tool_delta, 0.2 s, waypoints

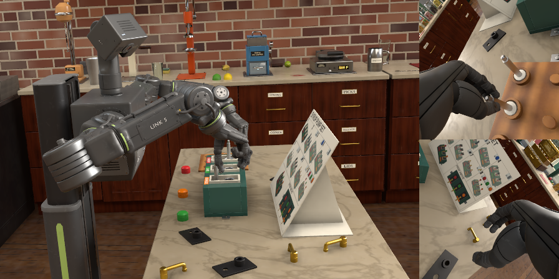R 33 395 1270, 0 100 0, 87 0 50, 41, tips 13 12 105, 20 66 106, 5 66 105, -8 34 55, -18 32 50. L 84 567 2127, 0 100 0, -75 0 66, 5, tips 12 -29 105, 20 -45 106, 5 -48 105, -8 -34 53, -18 -33 48. Base. Camera 1448, -1 25 97, 100 5 0

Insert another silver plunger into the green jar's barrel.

R500500500500500500501t500499500i500500500m500500500r500500500l500500499 L500500500500500500495t501493498i499505498m500503499r500500499l500500498 B500500500
